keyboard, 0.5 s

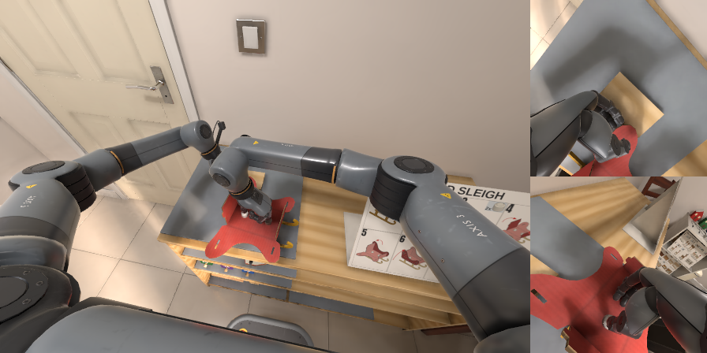R -41 562 325, -30 95 7, 93 31 -18, 28, tips 17 23 124, 26 69 125, 6 67 124, -13 40 66. L -86 573 477, 84 47 -28, 44 -88 -15, 29, tips 17 -24 123, 26 -70 125, 6 -70 124, -13 -40 67. Base. Head 10 50. Camera 650, 0 77 64, 100 0 0

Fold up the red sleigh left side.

R> z4 thumb -1 1 0 index 0 1 0 middle 0 2 0 L> d10 r62 s23 x1 middle 0 2 -1
